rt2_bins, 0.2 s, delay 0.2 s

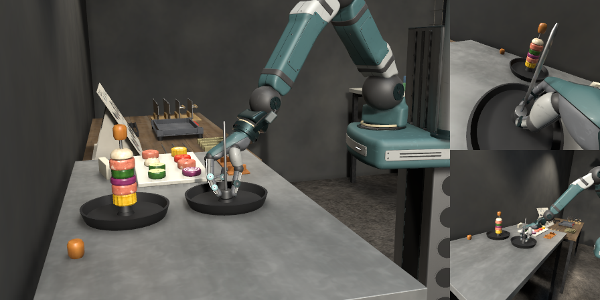R 527 374 878, -5 42 -91, 99 11 0, 9, tips 10 29 125, 19 62 125, 7 44 70. Base. Camera 536 1433 1200, -1 -98 -21, -100 2 -3

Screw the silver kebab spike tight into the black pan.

0 128 128 128 128 128 128 213 126 120 129 127 136 129 128 128 128 128 128 128
